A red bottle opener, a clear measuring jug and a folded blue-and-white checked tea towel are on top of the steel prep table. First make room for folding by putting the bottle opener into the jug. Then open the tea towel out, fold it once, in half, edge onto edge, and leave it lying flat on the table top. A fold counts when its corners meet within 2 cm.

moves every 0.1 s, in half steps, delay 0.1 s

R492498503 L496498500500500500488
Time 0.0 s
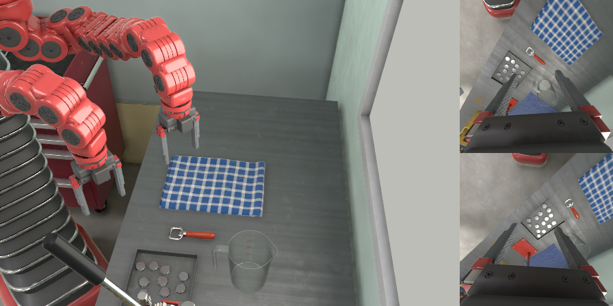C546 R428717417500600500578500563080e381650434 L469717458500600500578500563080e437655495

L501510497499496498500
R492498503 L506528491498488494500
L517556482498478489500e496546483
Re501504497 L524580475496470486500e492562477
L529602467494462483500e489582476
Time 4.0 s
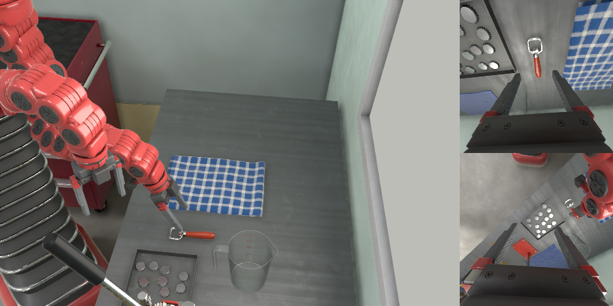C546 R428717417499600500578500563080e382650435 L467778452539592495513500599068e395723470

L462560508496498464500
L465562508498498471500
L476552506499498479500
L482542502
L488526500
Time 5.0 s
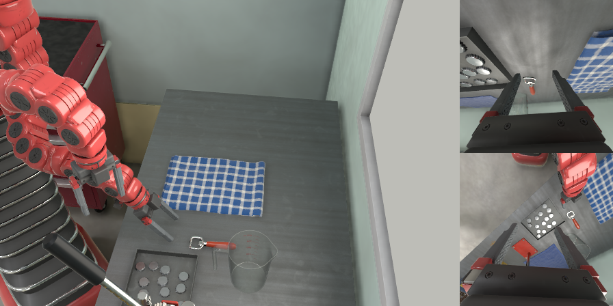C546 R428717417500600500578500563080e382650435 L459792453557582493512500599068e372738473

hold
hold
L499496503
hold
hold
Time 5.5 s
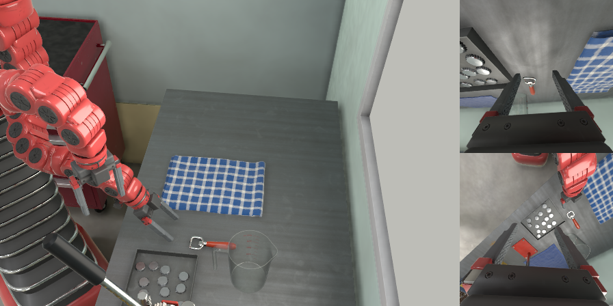C546 R428717417500600500578500563080e382650435 L460792453557582493512500599068e372738473

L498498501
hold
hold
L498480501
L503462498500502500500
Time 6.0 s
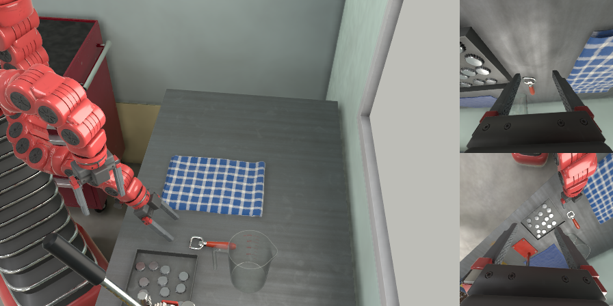C546 R428717417500600500578500563080e382650435 L460792453557582493512500599068e372738473

L526456485500504500500
L549464473500508500500
L564490463500508500500
L564512466500508500500
L540532477
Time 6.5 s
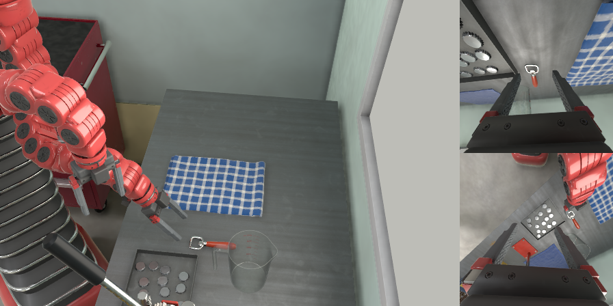C546 R428717417500600500578500563080e382650435 L468786449557582491516500599068e380735472

L513536491
L496524498
L494510502499502498500
L496500500
hold
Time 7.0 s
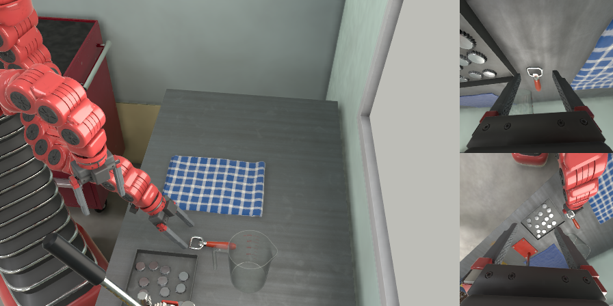C546 R428717417500600500578500563080e382650435 L471792447557582490518500598068e386738473

hold
L497500499
L497504499
L496508500
L497510502
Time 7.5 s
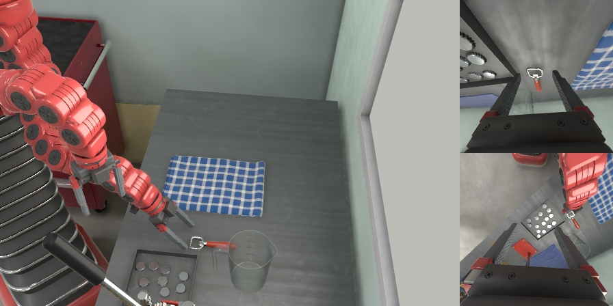C546 R428717417500600500578500563080e382650435 L471793447557582490518500598068e386738474

L498512501
L497512499
L497512499
L496512500
L497512499
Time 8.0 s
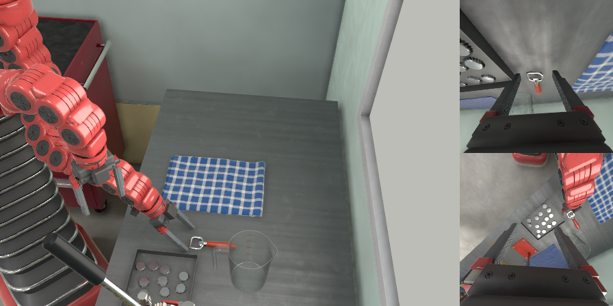C546 R428717417500600500578500563080e381650435 L471796447557582490518500598068e386739474

L497512499
L498512501
L498512501
L498498501
hold
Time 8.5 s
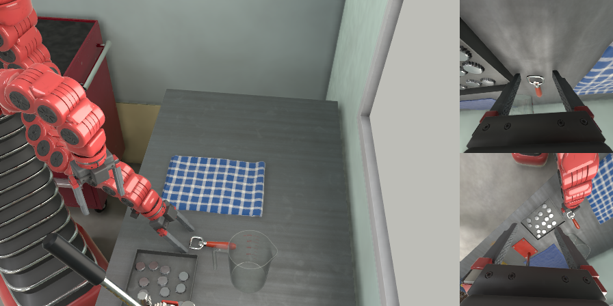C546 R427716417500600500578500563080e382650435 L471798447557581489518500598068e386741475

hold
hold
hold
hold
L499496503500500500460
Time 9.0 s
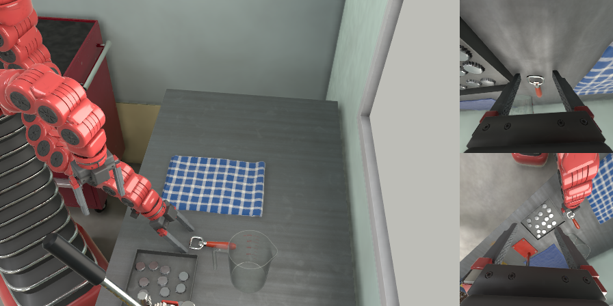C546 R427717417500600500578500563080e382650435 L471798447557582489518500598068e386741475

L500494504501500502460
L500494504501500502460
L499494503500500500460
L497496502500500500460
L496496500500500500468
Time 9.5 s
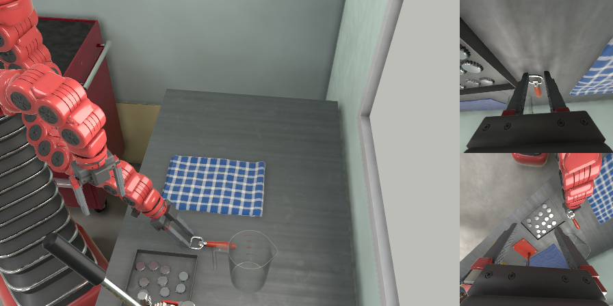C546 R428717417500600500578500563080e381650435 L471798447556582490518500598025e387740475

L497496499
hold
hold
hold
L497484502499494498540
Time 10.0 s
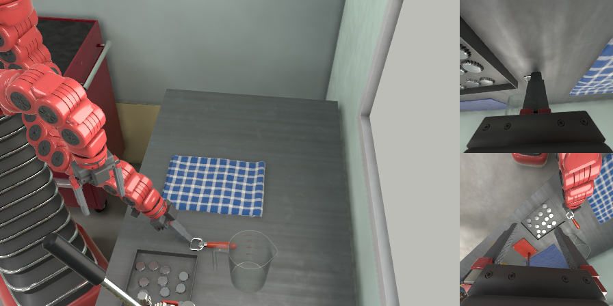C546 R428717417500600500578500563080e381650435 L471798447556582490518500598000e387740475

L498472501499492498540
L510468493499490498540
L522474486500494500540
L531484482500496500533
L529490486
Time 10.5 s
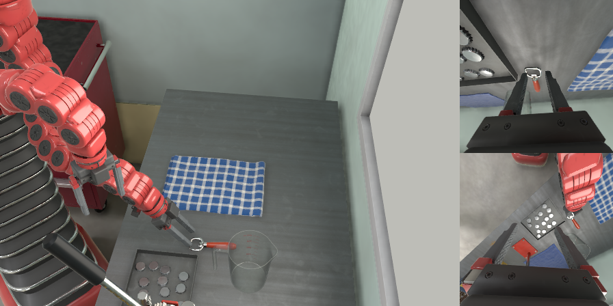C546 R427717417500600500578500563080e381650435 L473793446557582492514500599045e388738473

L520492490
hold
hold
hold
hold
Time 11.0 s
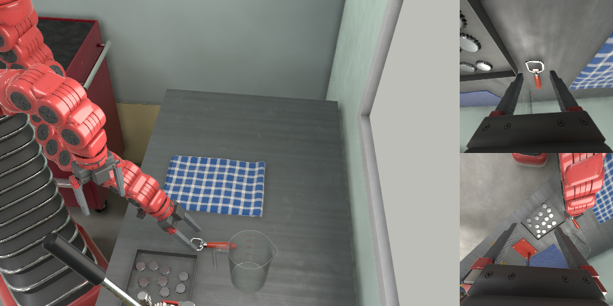C546 R428717417500600500578500563080e381650435 L477792444557582492513500599056e394737473

hold
hold
L496508500
L494520499
L494526499
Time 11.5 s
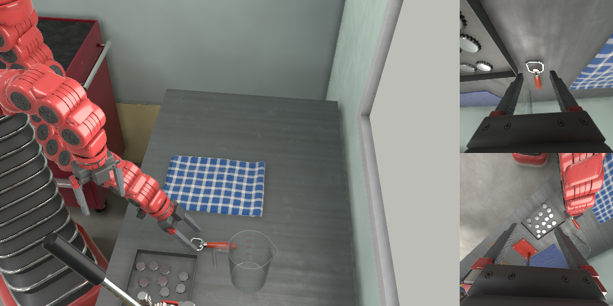C546 R428717417500600500578500563080e381650435 L477793444557582492513500599056e394737473

L494524499
L496516500
hold
L498500501
L498496501502500499500
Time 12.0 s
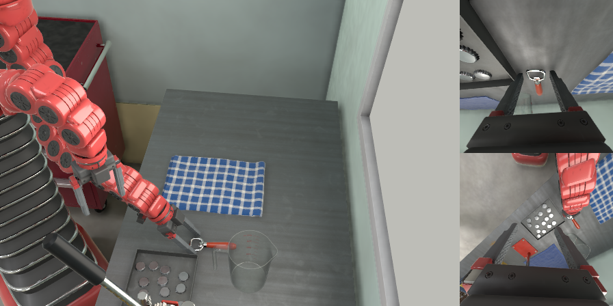C546 R428717417500600500578500563080e381650435 L476798444557582492513500599056e394739474

hold
hold
hold
L497498499500500500460
L497498499500500500460
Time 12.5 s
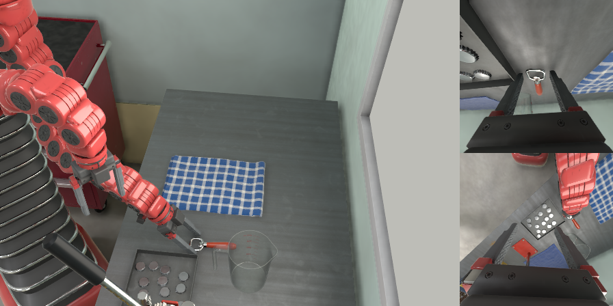C546 R428717417500600500578500563080e381650435 L477798444557582493513500599056e394739474

L498498501500500500460
L498496501500500500460
L498496501500500500490
L497496499500500500490
L496498500500500500490
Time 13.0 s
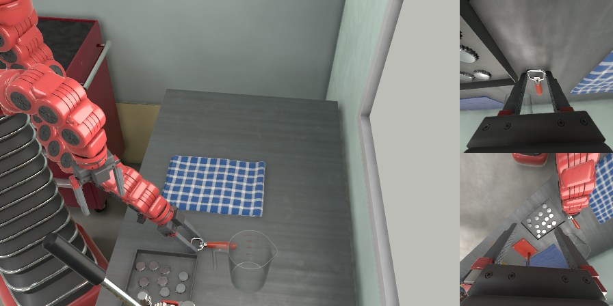C546 R428717417500600500578500563080e381650435 L477798444557582493513499599040e394739474

hold
hold
hold
L498496501
hold
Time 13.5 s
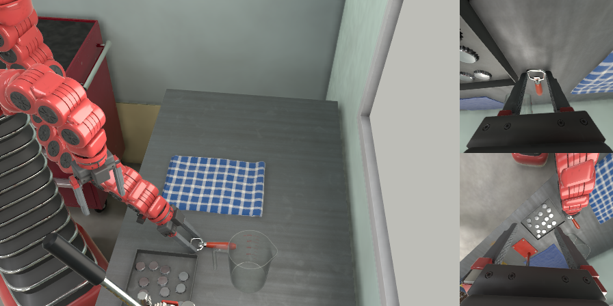C546 R428717417500600500578500563080e381650435 L476798444557582493513499599040e394739474

hold
L504478495494498499500
L509454492490494499500
L516420487483486499500
L517396486475478502500
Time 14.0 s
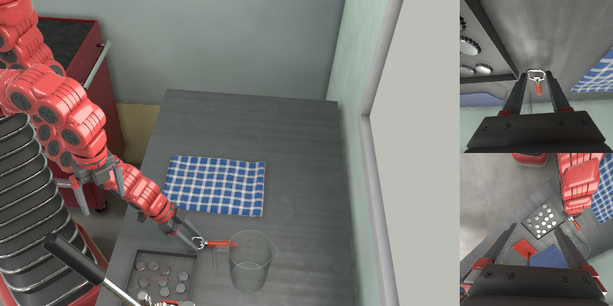C546 R428717417500600500578500563080e381650435 L478794443557582491511503599040e394738474

L510378486462468503500
L501370490451460508500
L492366498440452510500e490432488
L488366500435446514500e491434489
L492368498430442517500e501438494
